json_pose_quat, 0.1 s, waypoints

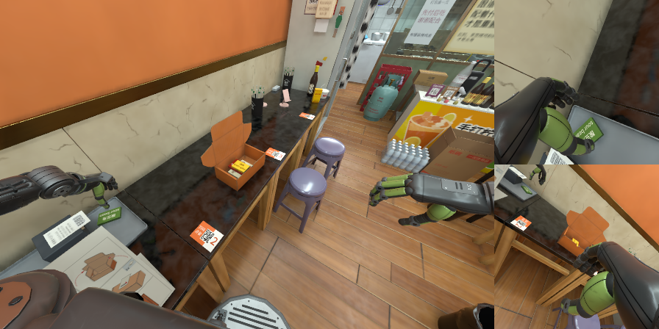R 374 -259 301, 11 24 -96, 39 88 27, 56, tips 15 12 125, 21 82 125, 4 82 125, -12 83 121, -28 85 109. L 331 600 137, -5 5 -100, -87 -49 1, 71, tips 15 -4 124, 21 -90 125, 4 -90 126, -13 -90 122, -27 -88 109. Base. Camera 100 20 647, 70 17 -70, 23 -97 0
{"right": {"position": [0.374, -0.259, 0.301], "rotation": [0.030, 0.207, 0.969, 0.131], "gripper": 0.056, "thumb": [0.015, 0.012, 0.125], "index": [0.021, 0.082, 0.125], "middle": [0.004, 0.082, 0.125], "ring": [-0.012, 0.083, 0.121], "little": [-0.028, 0.085, 0.109]}, "left": {"position": [0.331, 0.600, 0.137], "rotation": [0.012, -0.862, 0.505, 0.033], "gripper": 0.071, "thumb": [0.015, -0.004, 0.124], "index": [0.021, -0.090, 0.125], "middle": [0.004, -0.090, 0.126], "ring": [-0.013, -0.090, 0.122], "little": [-0.027, -0.088, 0.109]}, "base": [0.000, 0.000, 0.000]}

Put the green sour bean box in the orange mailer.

{"right": {"position": [0.374, -0.260, 0.301], "little": [-0.027, 0.085, 0.109]}, "left": {"position": [0.314, 0.655, 0.127], "rotation": [0.023, -0.897, 0.439, 0.047], "gripper": 0.070, "thumb": [0.015, -0.003, 0.124], "index": [0.021, -0.089, 0.125], "middle": [0.004, -0.089, 0.126], "little": [-0.027, -0.091, 0.109]}}
